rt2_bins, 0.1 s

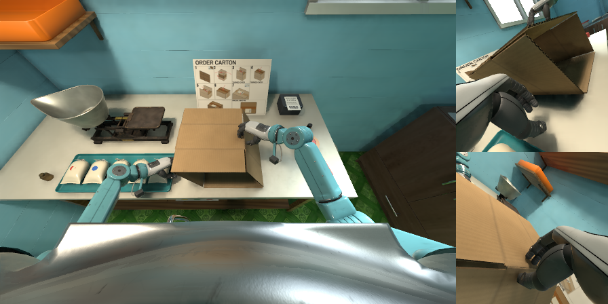R 472 -69 188, 25 30 -92, 59 71 39, 28, tips 15 24 125, 21 68 126, 4 68 125. L 381 229 56, 6 -42 -91, -71 62 -33, 29, tips 15 -25 125, 21 -68 125, 4 -68 125. Base. Head 0 58. Camera 97 0 695, 52 0 -85, 0 -100 0

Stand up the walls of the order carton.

0 128 128 127 128 128 128 181 127 128 127 128 128 128 128 128 128 126 129 129 130 126 126 181 128 128 128 128 128 128 128 128 128 128 128 128 128 128
